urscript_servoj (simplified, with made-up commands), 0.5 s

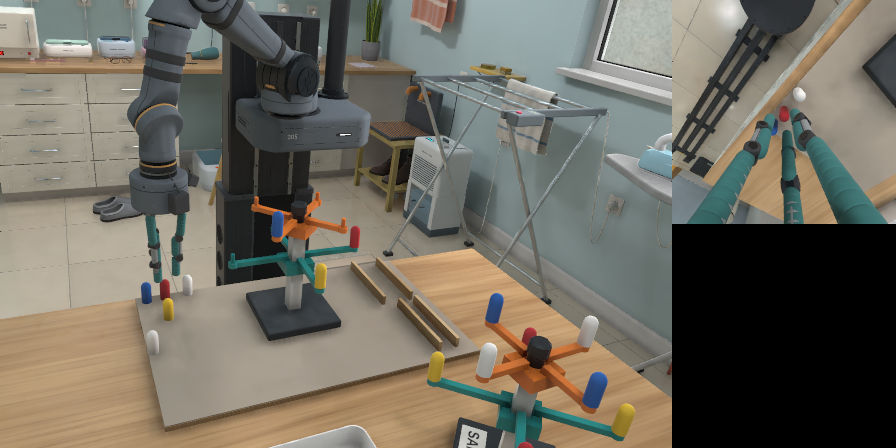R joints 22 42 46 121 -3 16 -63, 345 -346 897, 0 0 -100, 11 99 0, 29. Torso joints 859. Base. Camera 1320 -473 1467, -81 40 -43, 41 91 9
servoj([0.3880, 0.7333, 0.8007, 2.1067, -0.0503, 0.2718, -1.0966])
rq_move(197)
set_torso([0.859])
set_base([0.000, 0.000, 0.0000])

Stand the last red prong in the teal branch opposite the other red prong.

servoj([0.3137, 0.8288, 0.9112, 2.0458, -0.0304, 0.2116, -1.1074])
set_torso([0.862])
set_base([0.000, 0.000, 0.0001])
